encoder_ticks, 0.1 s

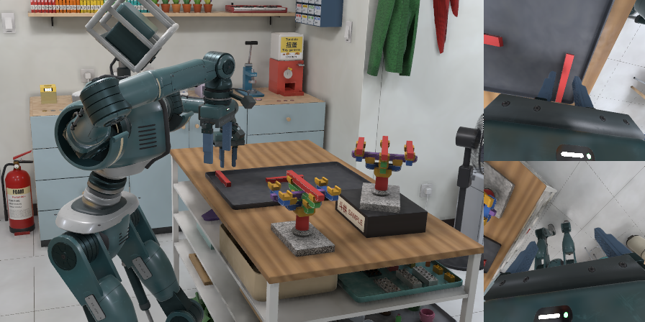R joints 128 45 -100 110 -59 98 -115, 378 -175 1143, 0 0 -100, 0 -100 0, 110. L joints 104 134 -109 125 77 -89 -60, 151 520 886, 0 0 -100, -80 -60 0, 33. Torso joints 385. Base. Camera 885 -1493 1551, -31 91 -29, 95 33 2
3503,2562,916,3298,1376,3159,735,110,3232,3573,810,3475,2928,1037,1365,33,385,0,0,2048

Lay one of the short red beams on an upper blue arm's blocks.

3504,2561,916,3297,1377,3161,734,110,3227,3616,787,3420,2908,1075,1276,33,384,0,0,2048
